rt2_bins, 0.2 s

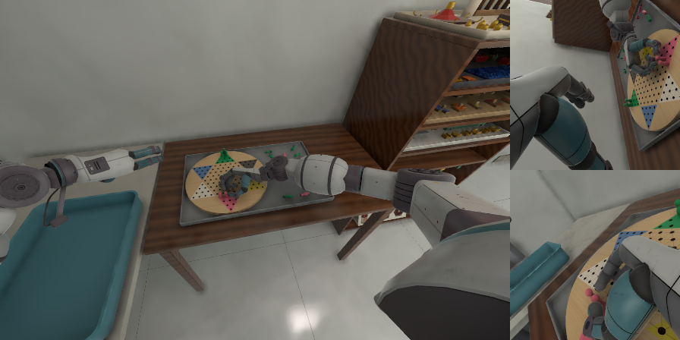R 664 -133 47, -32 85 -41, 94 35 -1, 9, tips 24 37 133, 26 79 135, 9 54 92. L 730 113 266, 72 -24 -66, 12 97 -22, 119, tips 21 14 152, 30 -130 154, 6 -130 154. Base. Camera 188 -35 684, 62 -30 -72, -44 -90 0

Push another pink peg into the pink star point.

0 132 111 139 118 114 129 236 128 128 128 128 128 128 128 128 128 128 128 128 128 128 128 0 128 128 128 128 128 128 128 128 128 128 128 128
